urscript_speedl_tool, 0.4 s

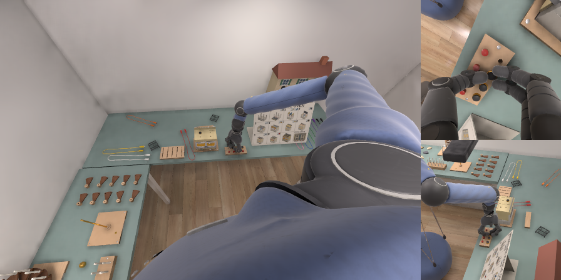R 164 912 624, 0 100 0, -53 0 85, 7, tips 0 -17 159, 15 12 160, -15 13 161. Base. Camera 934, 0 79 61, 100 0 0

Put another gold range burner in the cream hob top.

speedl(in_tool([0.000, 0.000, 0.000, 0.00, 0.00, 0.00]), a=5)
rq_move(250)
set_thumb([0.000, 0.009, -0.002])
set_index([0.000, 0.003, -0.002])
set_middle([0.000, -0.006, -0.003])
set_base([0.000, 0.000, 0.000])
